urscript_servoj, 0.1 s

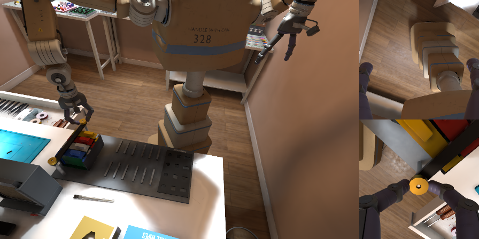R joints 44 111 -97 112 -37 -2 167, 88 -585 119, 0 1 -100, 21 -98 -1, 20, tips 0 -19 145, 0 18 146. L joints 143 20 -103 119 -69 45 -78, 281 144 438, 0 0 -100, 0 -100 0, 126, tips 0 75 146, 0 -74 147. Torso joints 570. Base. Camera 682 -431 689, -61 33 -72, 37 92 11
servoj([0.7760, 1.9286, -1.6970, 1.9468, -0.6472, -0.0402, 2.9115]) # right
rq_move(215) # right
set_thumb([0.000, -0.019, 0.145]) # right
set_index([0.000, 0.018, 0.146]) # right
servoj([2.4938, 0.3440, -1.8027, 2.0771, -1.1973, 0.7908, -1.3572]) # left
rq_move(0) # left
set_thumb([0.000, 0.075, 0.146]) # left
set_index([0.000, -0.074, 0.147]) # left
set_torso([0.570])
set_base([0.000, 0.000, 0.0000])

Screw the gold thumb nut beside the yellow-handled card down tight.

servoj([0.7751, 1.9319, -1.6894, 1.9491, -0.6538, -0.0371, 2.9080]) # right
rq_move(245) # right
set_thumb([0.000, -0.007, 0.141]) # right
set_index([0.000, 0.000, 0.139]) # right
set_base([0.000, 0.000, 0.0002])
